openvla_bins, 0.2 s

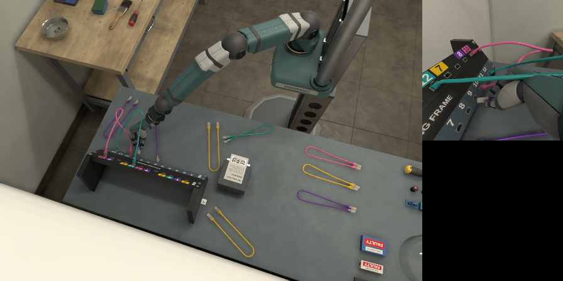R -316 24 1276, -8 90 44, -93 -22 29, 0, tips 11 38 125, 19 59 127, 7 45 62. Base. Camera 2090, -5 -38 -93

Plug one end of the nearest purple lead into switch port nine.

127 130 129 125 127 129 0 128 125 129 127 130 129 128 128 128 128 128 128
